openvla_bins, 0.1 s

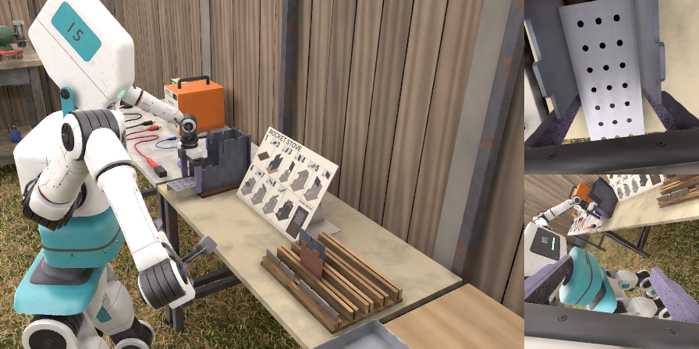R -185 163 1038, -12 -2 99, 45 89 7, 128. L -282 39 2034, -2 90 44, 57 37 -74, 104. Base. Camera 951, 2 -90 -44

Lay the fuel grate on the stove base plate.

128 128 128 128 128 128 255 128 124 126 128 128 128 207 128 128 128
